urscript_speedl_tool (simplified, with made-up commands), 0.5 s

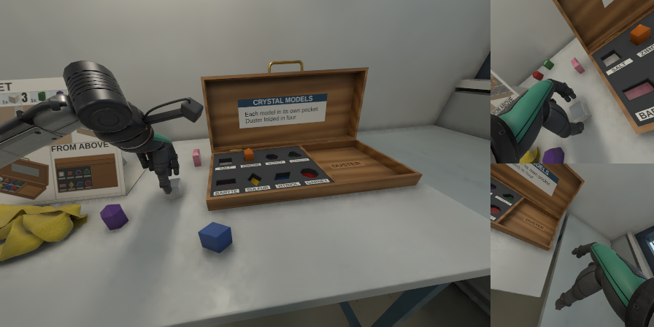R 447 78 186, 0 100 1, 9 -1 100, 96, tips 15 -12 123, 23 106 124, 6 106 125, -10 40 66, -21 39 60. L -187 218 313, -2 100 1, 23 1 -97, 54, tips 15 -13 125, 24 -81 126, 6 -82 125, -10 -40 66, -22 -39 60. Base. Head 6 5. Camera 267, -2 51 86, 100 5 0

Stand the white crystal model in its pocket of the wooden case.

right: speedl(in_tool([0.000, 0.000, 0.000, 0.00, 0.00, 0.00]), a=5)
right: rq_move(0)
right: set_thumb([0.000, 0.000, 0.000])
right: set_index([0.000, 0.000, 0.000])
right: set_middle([0.000, 0.000, 0.000])
right: set_ring([0.000, 0.000, 0.000])
right: set_little([0.000, 0.000, 0.000])
left: speedl(in_tool([0.001, -0.001, 0.028, 0.00, 0.00, -0.01]), a=5)
left: rq_move(139)
left: set_thumb([0.000, -0.015, -0.001])
left: set_index([0.000, 0.011, 0.000])
left: set_middle([0.000, 0.011, 0.000])
left: set_ring([0.000, 0.000, 0.000])
left: set_little([0.000, 0.000, 0.000])
set_base([0.000, 0.000, 0.000])
set_head([0.00, 0.00])
